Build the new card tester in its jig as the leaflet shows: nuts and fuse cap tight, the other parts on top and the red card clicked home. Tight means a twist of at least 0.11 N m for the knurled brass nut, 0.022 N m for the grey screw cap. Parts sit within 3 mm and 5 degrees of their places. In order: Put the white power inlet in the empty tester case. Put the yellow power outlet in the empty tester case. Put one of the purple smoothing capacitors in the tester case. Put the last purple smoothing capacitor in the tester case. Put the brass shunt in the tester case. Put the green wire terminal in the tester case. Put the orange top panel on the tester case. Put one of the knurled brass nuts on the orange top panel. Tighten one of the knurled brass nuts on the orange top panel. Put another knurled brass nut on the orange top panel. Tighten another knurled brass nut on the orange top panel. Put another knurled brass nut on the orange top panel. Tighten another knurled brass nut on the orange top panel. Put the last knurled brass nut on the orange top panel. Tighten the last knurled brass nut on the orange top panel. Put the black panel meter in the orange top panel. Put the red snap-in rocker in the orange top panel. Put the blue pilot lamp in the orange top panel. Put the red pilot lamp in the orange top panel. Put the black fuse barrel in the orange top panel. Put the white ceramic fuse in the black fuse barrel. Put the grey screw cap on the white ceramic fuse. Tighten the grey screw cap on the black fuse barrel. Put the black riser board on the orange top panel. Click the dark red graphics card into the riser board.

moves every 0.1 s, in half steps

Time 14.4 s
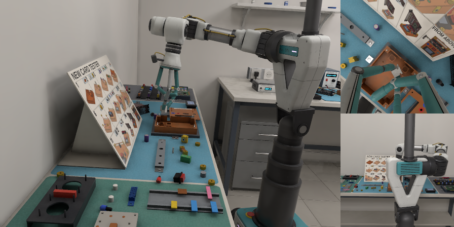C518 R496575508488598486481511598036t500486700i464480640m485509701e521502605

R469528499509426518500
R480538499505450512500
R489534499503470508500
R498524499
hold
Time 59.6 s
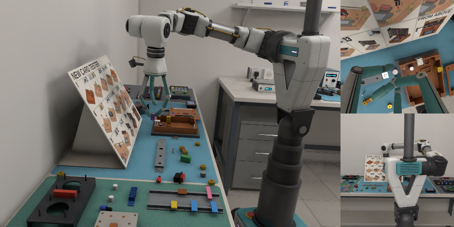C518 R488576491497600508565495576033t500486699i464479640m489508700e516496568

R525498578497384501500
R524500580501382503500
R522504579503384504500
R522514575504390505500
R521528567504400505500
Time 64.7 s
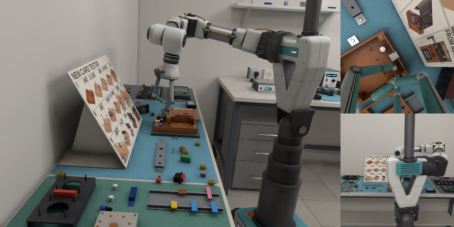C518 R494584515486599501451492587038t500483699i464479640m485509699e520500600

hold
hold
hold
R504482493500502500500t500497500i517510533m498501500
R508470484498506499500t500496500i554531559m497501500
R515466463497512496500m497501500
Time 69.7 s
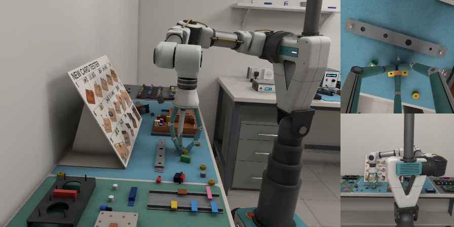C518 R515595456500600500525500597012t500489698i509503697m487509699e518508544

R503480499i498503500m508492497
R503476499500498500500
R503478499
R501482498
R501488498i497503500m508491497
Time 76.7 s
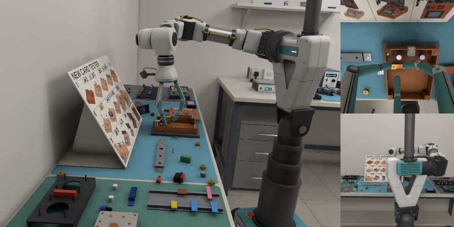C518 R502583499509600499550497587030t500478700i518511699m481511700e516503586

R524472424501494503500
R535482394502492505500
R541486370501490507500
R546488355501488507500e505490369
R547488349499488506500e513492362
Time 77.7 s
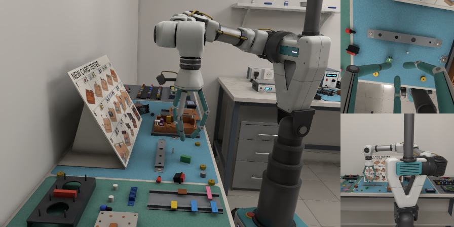C518 R517579446501600501537499593031t500478700i519511699m481511700e522499536

R518520453
R509518478499498502500
hold
hold
hold
R502500501
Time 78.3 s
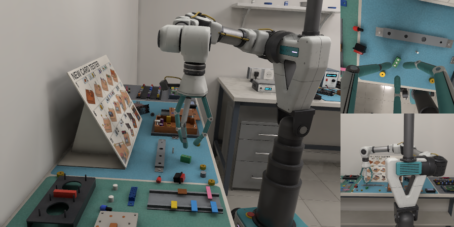C518 R518581442500600501536499593031t500478700i519511699m481511700e524501530

hold
hold
R502500501
hold
R502500501
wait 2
R502512501
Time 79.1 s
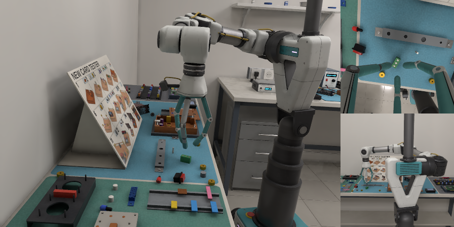C518 R518582442500600500536500593031t500478700i519511699m481511700e524501531

R502524501
R502536501
R500540500
R501538498
R503534499
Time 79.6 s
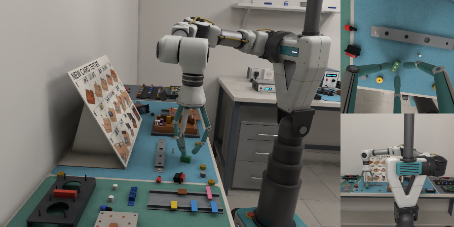C518 R517590442500600501536499593031t500478700i519511699m481511700e523505530

R503526499
R503518499
hold
R503504499
hold
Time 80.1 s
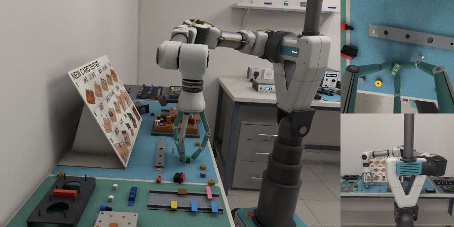C518 R517593442500600500536500593031t500478700i519511699m481511700e523507530

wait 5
R503496499
hold
hold
Rt500505500i496497500m505497500
hold
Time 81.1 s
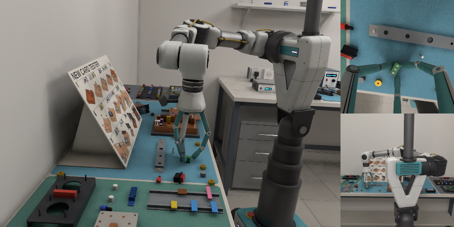C518 R518593442500600501536500593029t500479700i518511699m482511700e523507530

Rt500505500m505497500
Rt500505500i496498500m504497500
Rt500504499i496498499m504497498
Rt500507497i492495497m509494496
R503496499
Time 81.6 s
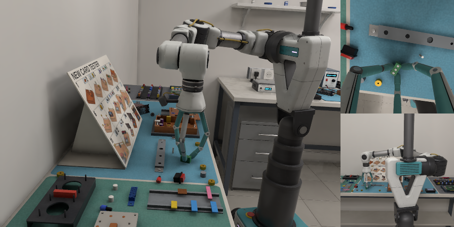C518 R518593442500600500536500593018t500484700i513509699m488508699e523507530

R503492499t500508498i494494498
R503486499i496495499m504494499
R503478499i497495499
R501476498
R501478498
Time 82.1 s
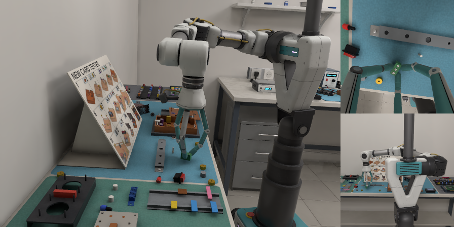C518 R518590442500600501536500593014t500485699i510507699m491507699e523506530

R503484499
Ri498494498m503493498
hold
hold
R500484504500494500500
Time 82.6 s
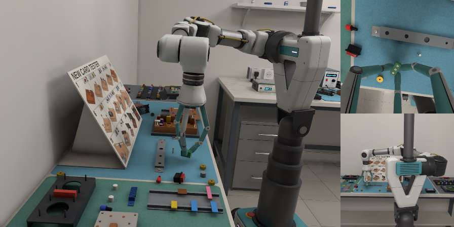C518 R518588442500600500536500593014t500484700i511507698m490507699e523505530

R498468512500488500500
R495454531501474503500i499494499m502493498
R492454554503458504500
R486466583503436506500
R483482606506418505500
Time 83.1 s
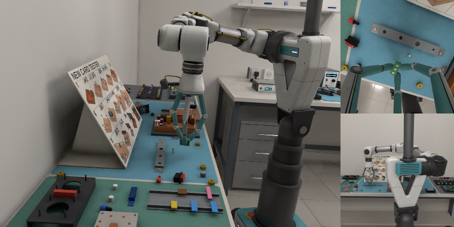C518 R516581450498600501514499599014t500484700i511506698m490506699e521500539

R479494622508404506500
R477498630511398506500
R476498632513394505500
R476498632516394504500e490488614
R476498632516394504500e496490615
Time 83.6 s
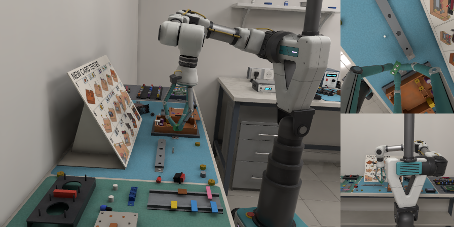C518 R510580478491600504443492582014t500484700i511506698m490506699e516498564

R477498630517396502500e502490616
R478498628519398503500
R479502622520404501500t500509497m501494499
R482516603518416500500
R486530583515434501500
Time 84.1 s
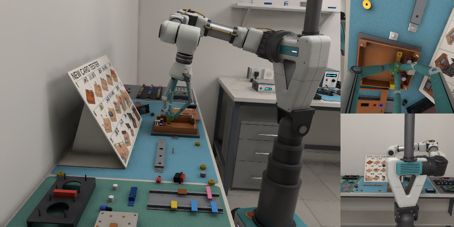C518 R505581503485599507405484527014t500484700i511506698m490506699e517496588

R492538554511456501500
R496538529507474499500
R499524511
hold
hold
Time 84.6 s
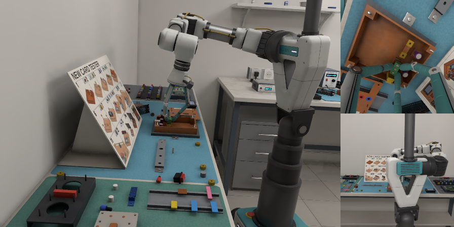C518 R503588513484598509401484500014t500484700i511506698m490507699e518499594

hold
R503498499
hold
R503500499
R501502498
R501504498501500498500
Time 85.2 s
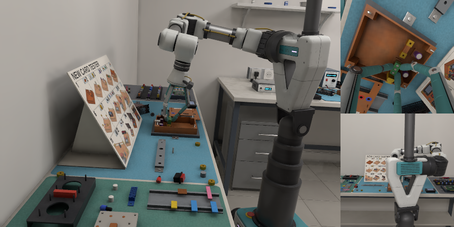C518 R503588513484598509401484500014t500484700i511506698m490507699e518500594

R501504498
R502504496
hold
R505500496
hold
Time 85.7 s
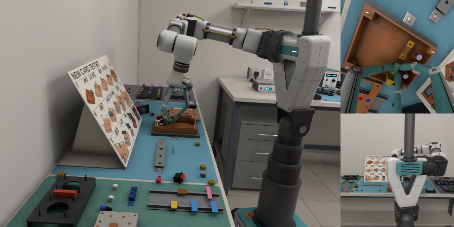C518 R503589513484598509401484500014t500484700i511506698m490507699e518500593

R504500497498500499500
R501500498497500496500
R500502500496500491500
R497502501493500487500
R495502502492500485500
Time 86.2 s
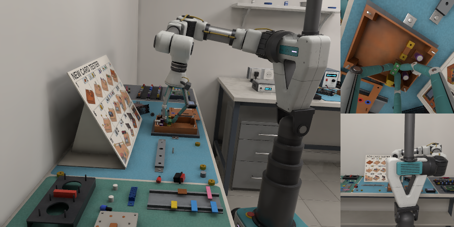C518 R503590513490599506401490500014t500484700i511506698m490507699e518502595

R495502502490500484500t500508498i494496498m506495498
R495504502491500482500
R495504502491500482500
R495502502492500485500
R496502503495500488500
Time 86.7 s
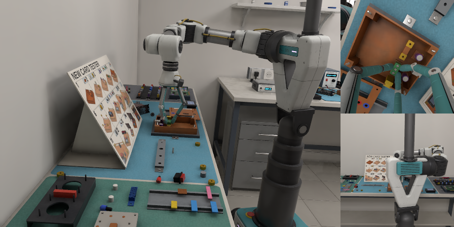C518 R502591513502600500400502501012t500484700i509507698m492507699e519506599

R499502502496500491500i497495498
hold
hold
Ri498494499m503494498
hold
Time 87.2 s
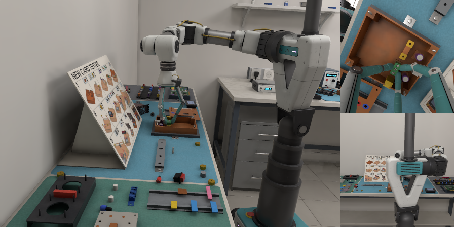C518 R502591513506600498400506501012t500484700i509507698m492507699e519508600

hold
Rt500504499i499497499m502497499
Rt500501500i499500500m500500501
Rt500499500i501501500m499501500
Rt500498500m498501500
Rt500498500i503501500m497501500
Rt500497500i503501500m497501500
Rt500497499i505502500m494502500
Ri505502500m494502500
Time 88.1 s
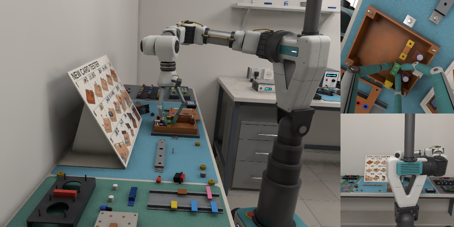C518 R502592513506600499400506501021t500480700i513509698m488509699e519508600

Ri504501501
Ri503501501m497500500
R501490498t500501501
R501480498
R501468498
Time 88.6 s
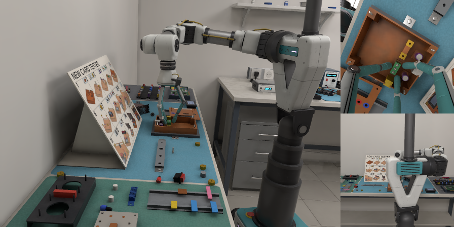C518 R502591513506600499400506501028t500479700i517510699m482510699e519508600

R503462499e503480504
R501466498
hold
hold
hold
hold
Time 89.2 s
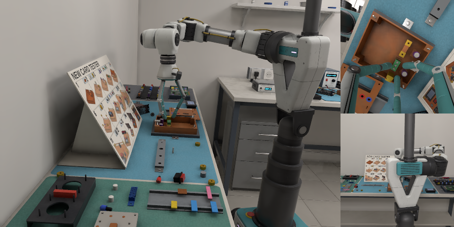C518 R502585513505600499400505501028t500480700i517510699m482510699e519504600

R505482503502506501500t500495499i505502500m495503500
R507468508502516501500t500489499i510505500m491506500
R512464520502536501500t500484499i514508500m487508500
R517474532504558502500t500483500i515509500m485509500
R523484543504584502500t500483500i515509500m484509500
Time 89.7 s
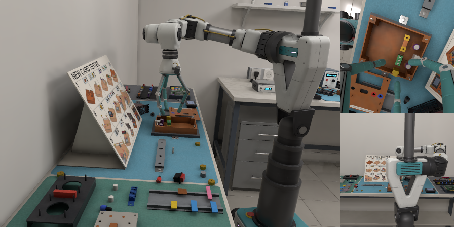C518 R503580517504600499403504524065t500460699i534519699m467520699e521502603

R526490554506604501500t500483500i515509500m484509500e526482554
R531494561506616501500t500483500i515509500m485509500
R531494566506622501500t500483500i515509500m485508500
R533496567505624503500t500483500i515509500m485509500
R531496566504626502500t500483500i515509500m485509500e539492568
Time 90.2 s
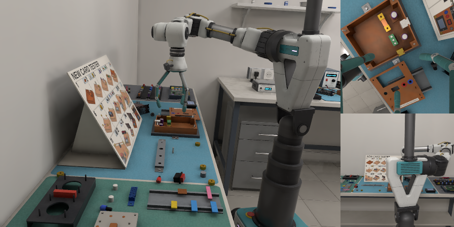C518 R509580531502600500455502589121t500432699i558534700m442534699e527499616

R531496566504626502500t500483500i516509500m485509500
R532494564504624502500t500483500i515509500m485508500
R531494566504624502500t500487500i512507500m487507500
R530494563504620502500e547498561
R527496557504608502500
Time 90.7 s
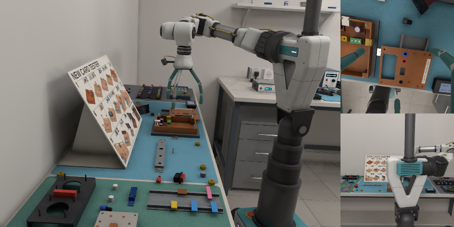C518 R515579544501600500536500593165t500411699i577545700m422545699e536498630

R523502546502590501500
R517512532502564501500
R512522520502540501500
R507520508
R504510502500508500500
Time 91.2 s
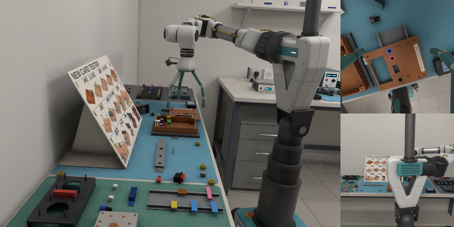C518 R518582551500600501574500567166t500411699i577545700m422545699e541499636

hold
R504498497
hold
hold
hold
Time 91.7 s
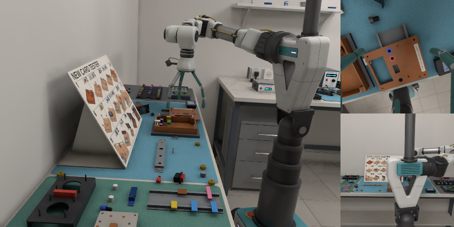C518 R518582551500600500575500567166t500411699i577545700m422545699e541500636

R501510498
R501524498
R501538498
R501542498
R503540499
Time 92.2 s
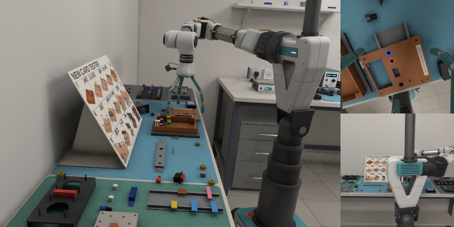C518 R518589551500600500574500567166t500411699i577545700m422545699e540502635

R503534499e502510505
R503526499
R503518499
R504510497
hold
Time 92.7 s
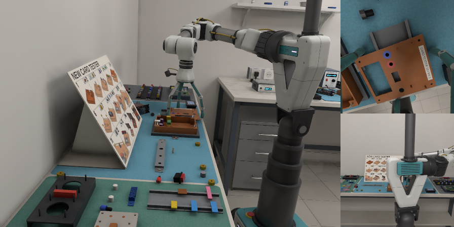C518 R518594551500600500574500567166t500411699i577545700m422545699e540503635

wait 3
Rt500503500i499499500m503499500
Rt500506500i494496500m507496500
Ri491495500m509495500
Rt500505500i497498500m504497500
Rt500505500i497498500
